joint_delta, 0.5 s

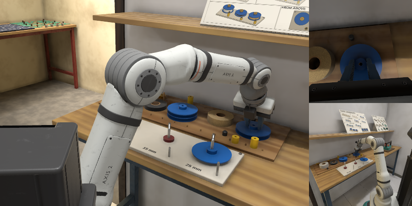R joints 61 18 85 14 50 -28, 400 -531 33, 38 -31 -87, -63 -77 0, 29. Torso joints 121. Base. Camera -397 -123 438, 92 -9 -38, -9 -100 3

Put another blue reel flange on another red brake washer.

R499488474494534506489 B500500500
